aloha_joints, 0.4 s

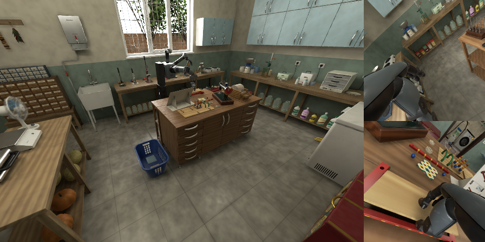R joints 25 98 -51 120 -114 85 -38, 343 -394 91, 0 16 -99, -23 -96 -16, 12, tips 17 27 123, 25 66 124, 6 45 63, -14 43 56. L joints 59 52 -29 110 54 -100 50, 618 174 410, 0 0 -100, -100 0 0, 96, tips 17 13 122, 29 -106 123, 6 -107 125, -18 -107 121. Torso joints 703. Base. Camera -999 -2328 895, 41 74 -53, 87 -50 -2
[1.037, 0.912, -0.514, 1.922, 0.937, -1.738, 0.880, 1.00, 0.017, 0.013, 0.122, 0.029, -0.106, 0.123, 0.006, -0.107, 0.125, -0.018, -0.107, 0.121, 0.437, 1.705, -0.896, 2.101, -1.986, 1.485, -0.668, 0.13, 0.017, 0.027, 0.123, 0.025, 0.066, 0.124, 0.006, 0.045, 0.063, -0.014, 0.043, 0.056, 0.703, 0.000, 0.000, 0.000]

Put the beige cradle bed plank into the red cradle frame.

[1.037, 0.912, -0.514, 1.921, 0.937, -1.737, 0.880, 1.00, 0.017, 0.013, 0.122, 0.029, -0.106, 0.123, 0.006, -0.107, 0.125, -0.018, -0.107, 0.121, 0.433, 1.698, -0.899, 2.101, -1.996, 1.473, -0.668, 0.00, 0.022, 0.054, 0.114, 0.023, 0.040, 0.113, 0.006, 0.045, 0.063, -0.013, 0.043, 0.056, 0.703, 0.000, 0.000, 0.000]
